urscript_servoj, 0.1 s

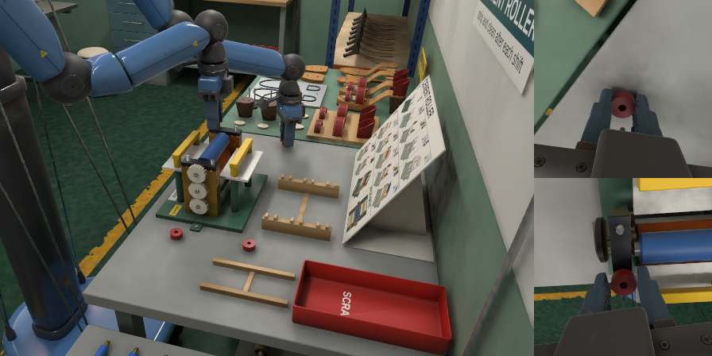R joints -48 20 87 0 -107 41, 400 135 1007, 0 0 -100, 12 -99 0, 33. L joints 18 24 55 0 -79 12, 544 362 862, 0 0 -100, 49 -87 0, 26. Torso joints 834. Base. Camera 745 -787 1467, -18 82 -54, 97 24 3
servoj([-0.8335, 0.3529, 1.5240, -0.0044, -1.8744, 0.7103]) # right
rq_move(166) # right
servoj([0.3057, 0.4228, 0.9583, 0.0009, -1.3854, 0.2118]) # left
rq_move(184) # left
set_torso([0.834])
set_base([0.000, 0.000, 0.0000])

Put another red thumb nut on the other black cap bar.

servoj([-0.8297, 0.3533, 1.5698, -0.0074, -1.9165, 0.6967]) # right
servoj([0.2853, 0.3797, 1.1049, 0.0007, -1.4872, 0.2324]) # left
rq_move(219) # left
